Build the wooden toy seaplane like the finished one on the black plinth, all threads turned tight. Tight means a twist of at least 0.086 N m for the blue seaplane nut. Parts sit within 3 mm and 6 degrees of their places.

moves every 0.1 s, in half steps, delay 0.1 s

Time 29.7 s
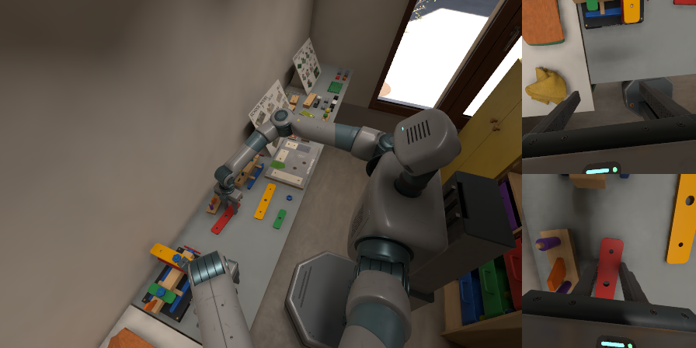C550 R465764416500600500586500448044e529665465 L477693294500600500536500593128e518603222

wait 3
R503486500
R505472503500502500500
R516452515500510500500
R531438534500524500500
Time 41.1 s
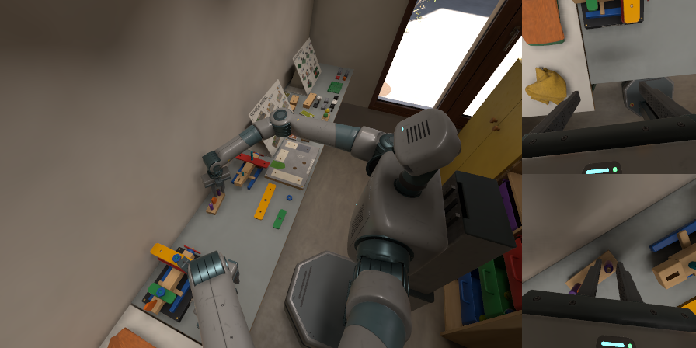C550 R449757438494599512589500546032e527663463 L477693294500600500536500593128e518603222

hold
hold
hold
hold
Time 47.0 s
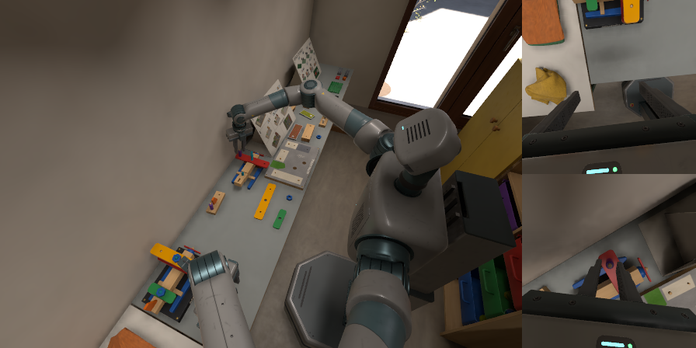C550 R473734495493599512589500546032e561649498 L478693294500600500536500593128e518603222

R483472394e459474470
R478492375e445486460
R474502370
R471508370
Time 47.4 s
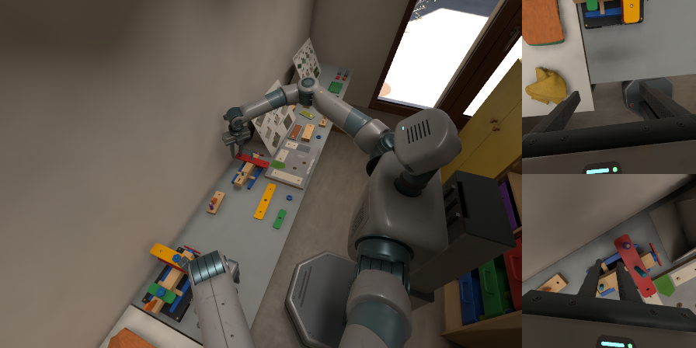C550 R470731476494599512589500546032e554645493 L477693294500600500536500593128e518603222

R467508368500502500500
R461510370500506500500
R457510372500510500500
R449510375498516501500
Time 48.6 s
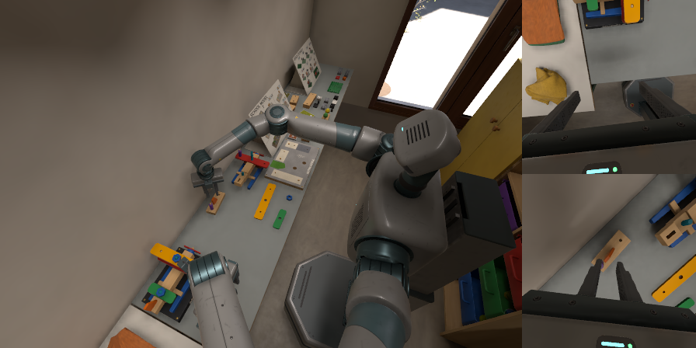C550 R444739419498599513597499524032e520653449 L477693293500600500536500593128e518603222

R489538481
R496524493
hold
hold
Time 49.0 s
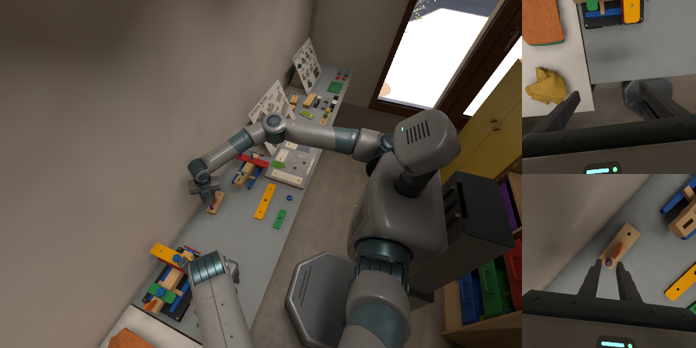C550 R442744416497599513598500522032e518657445 L477693294500600500536500593128e518603222

hold
hold
R504510502
R504522502
R506536500
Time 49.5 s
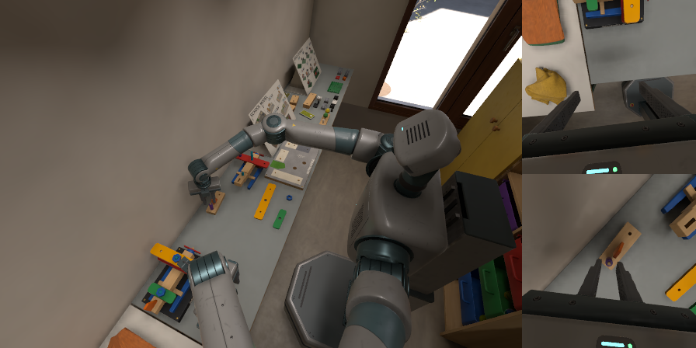C550 R442746416497599513598500522032e518658445 L477693293500600500536500593128e518603222

R503544500
R503546500
R503542500
R503532500
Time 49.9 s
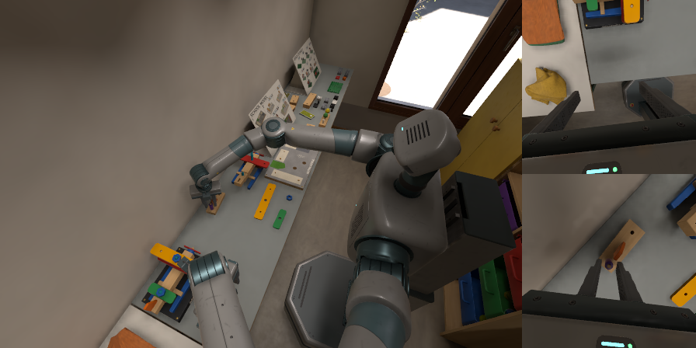C550 R442753416497599513598500522032e518662443 L477693294500600500536500593128e518603222

R503524500
hold
hold
hold
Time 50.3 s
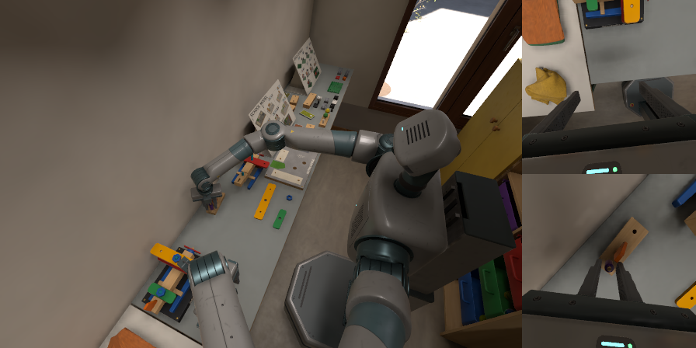C550 R442756416497599513598500522032e518664443 L477693294500600500536500593128e518603222

hold
R503498500500500500468
hold
hold
hold
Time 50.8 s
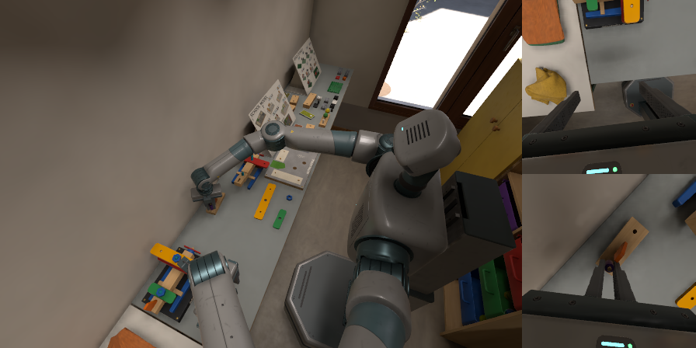C550 R442756416497599513598500522017e518664443 L477693294500600500536500593128e518603222

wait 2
R503486503
R503472503
R503446503
R504424502
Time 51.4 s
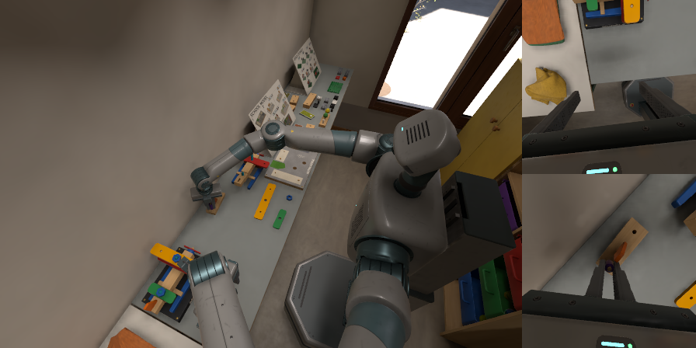C550 R442754416497599513598500522017e518662444 L477693294500600500536500593128e518603222

R508388504
R509360508
R515340511
R521332516
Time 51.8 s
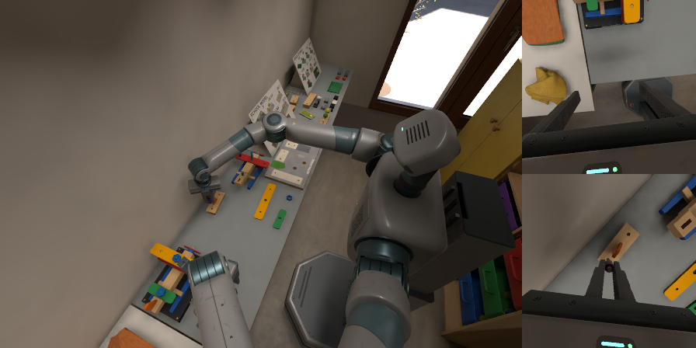C550 R442736417497599513598500522017e519650448 L477693294500600500536500593128e518603222

R530332527
R539334537
R553344550499502498500e544406552
R569356562
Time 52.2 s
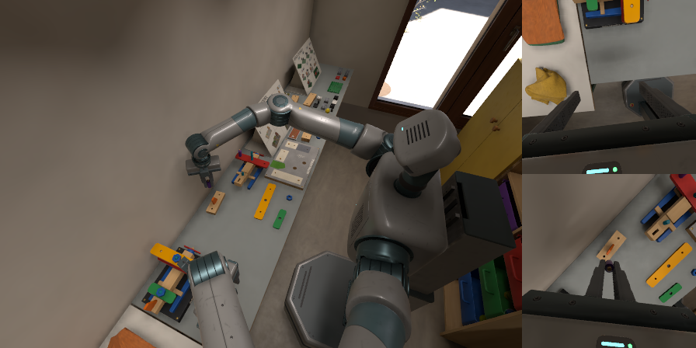C550 R447709421496599513598501522017e525634456 L477693293500600500536500593128e518603222

R586380579
R601406595
R615444607
R621476615
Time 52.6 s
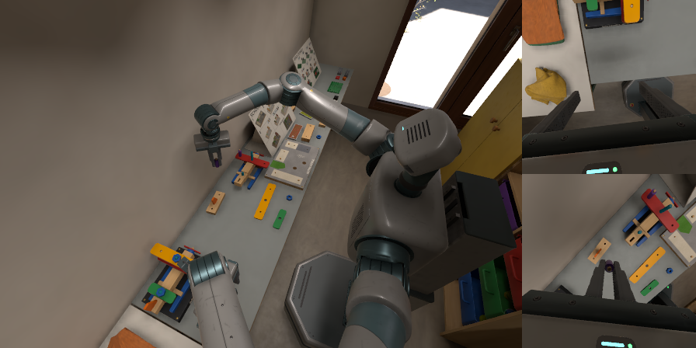C550 R460690434496599513598501521017e539623472 L478693293500600500536500593128e518603222

R625506617
R625526617e617514610
R624544615
R623558614
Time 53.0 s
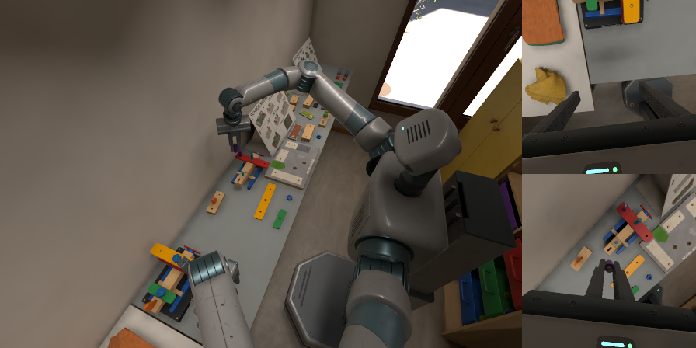C550 R480690453496599513598501522017e558624491 L478693294500600500536500593128e518603222

R616574609
R608588603
R596608589e594562559
R580622573e578564546
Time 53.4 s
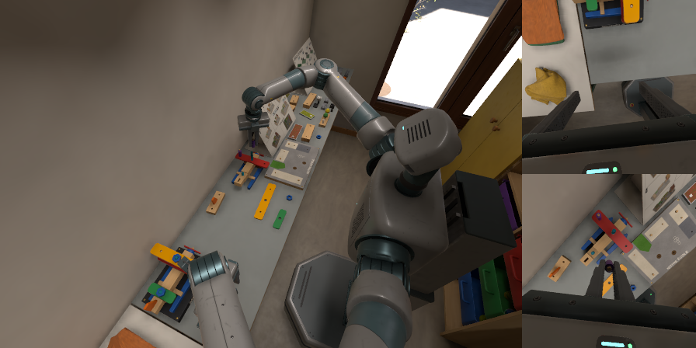C550 R498703471497599512598500521017e577633504 L478693294500600500536500593128e518603222

R560628552e553562531
R540622535
R523602517
R512578508
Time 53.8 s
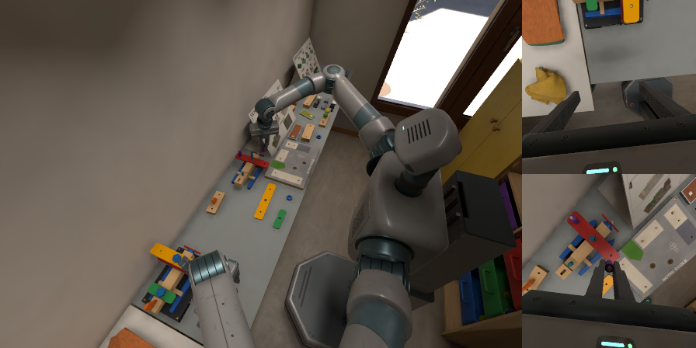C550 R507723480497599512598500521017e584642509 L478693294500600500536500593128e518603222

R507548502
hold
hold
hold
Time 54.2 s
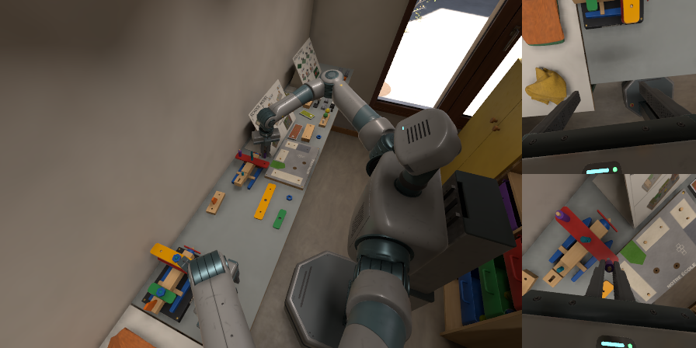C550 R508732480497599513598500521017e584646509 L478693294500600500536500593128e518603222

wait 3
R500498500
R499498498
hold
hold
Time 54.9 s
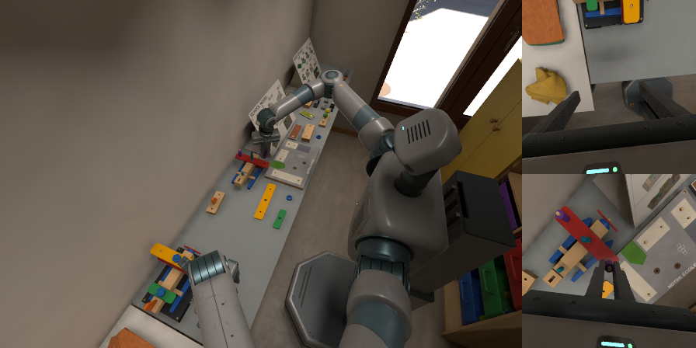C550 R508732480497599513598500521017e584646509 L478693294500600500536500593128e518603222

hold
hold
R503510500
R503522500
R503534500
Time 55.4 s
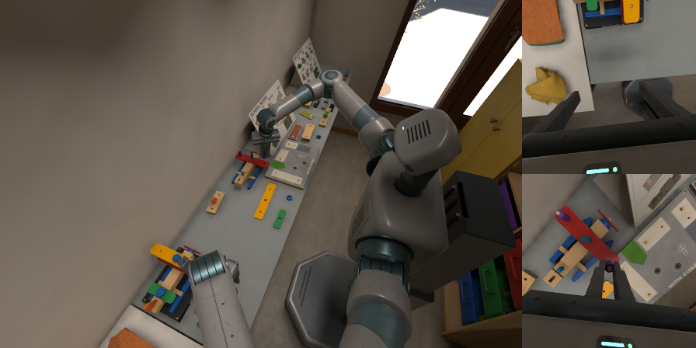C550 R508733480497599513598500521017e583646509 L478693294500600500536500593128e518603222

R503540500
R503536500
R503530500501500502500
R503524500
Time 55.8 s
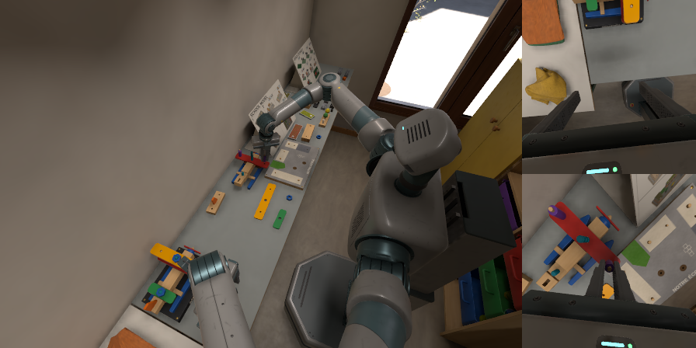C550 R508739480497599513598500521017e583649509 L478693294500600500536500593128e518603222

R503520500
R502518499
R502516499
hold
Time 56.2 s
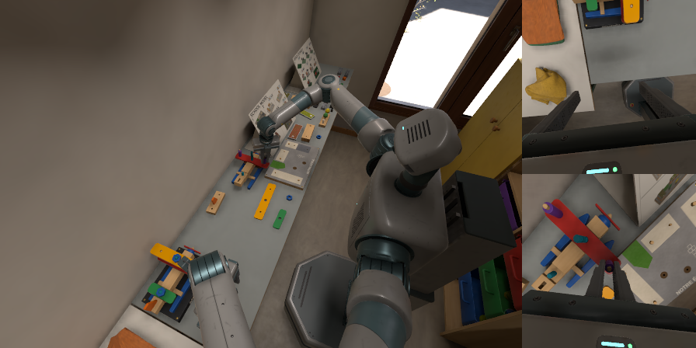C550 R508743480497599513598500521017e582651509 L478693294500600500536500593128e518603222

R500506500
hold
hold
R503498500
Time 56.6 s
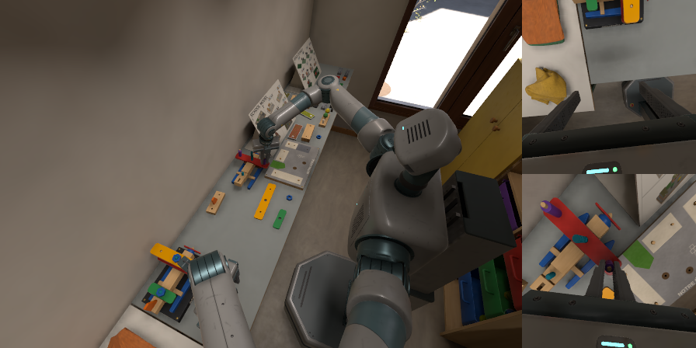C550 R508744480497599513598500521017e582652509 L478693294500600500536500593128e518603222

hold
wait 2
R502498499500500500540
hold
hold
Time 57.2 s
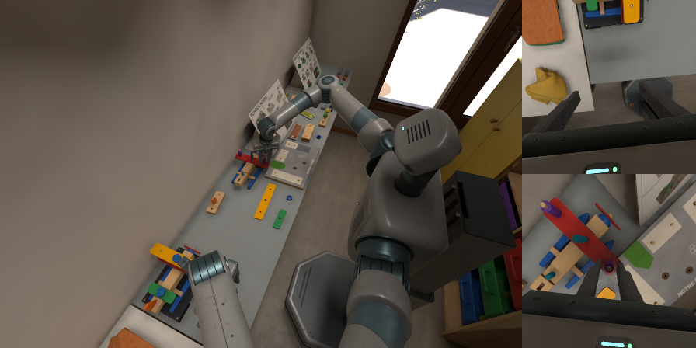C550 R508744480497599513598500521057e582652509 L478693294500600500536500593128e518603222

hold
R503494500
R503480500e500484500
R502462499 Le494502502
R502442496500502500500
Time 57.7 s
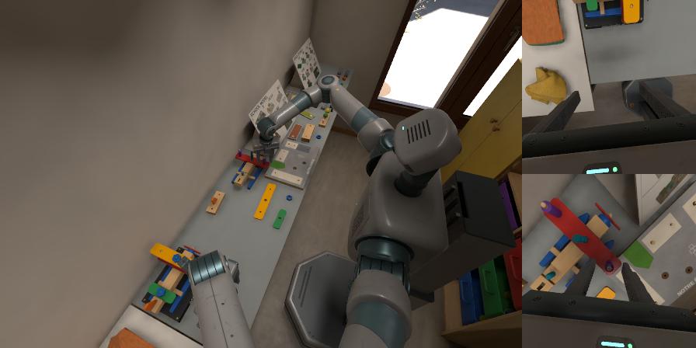C550 R508742480497599513598500521057e582650509 L478693294500600500536500593128e517602222

R503438485499508498500
R506458451496518498500
R506490414493528498500e457496484
R506522390492536499500e441510477
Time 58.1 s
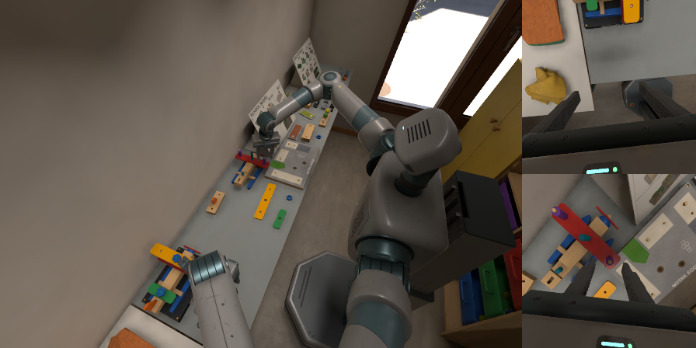C550 R508734476498599512599500516057e581647508 L478693294500600500536500593128e517603222

R506540380490538501500e436518473
R507550379490540501500
R509554377490540501500
R509556380490540501500
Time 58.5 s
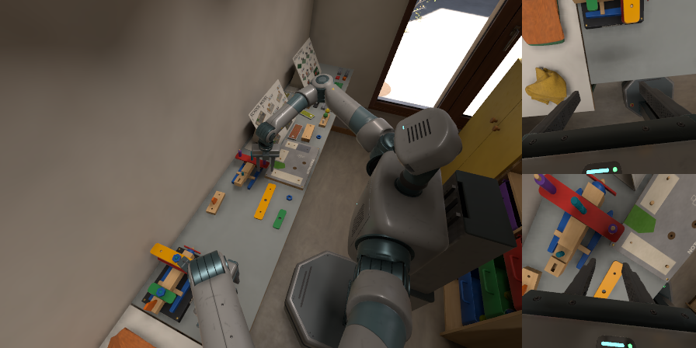C550 R509740457500600508600500494057e570651504 L477693294500600500536500593128e517603222

R508556386490538501500
R507556403491534502500
R505556422491530502500
R504554452494522502500e475538482
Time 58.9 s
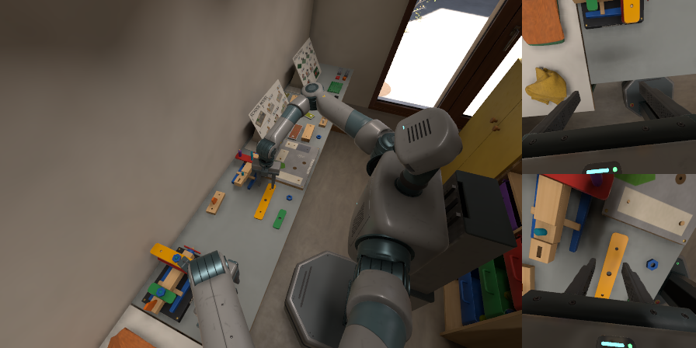C550 R510750439501600503596500473057e561658498 L477693294500600500536500593128e517603222

R502548475494514502500e484528487
R502532490e495522494
R502516496498504501500e499512498
hold
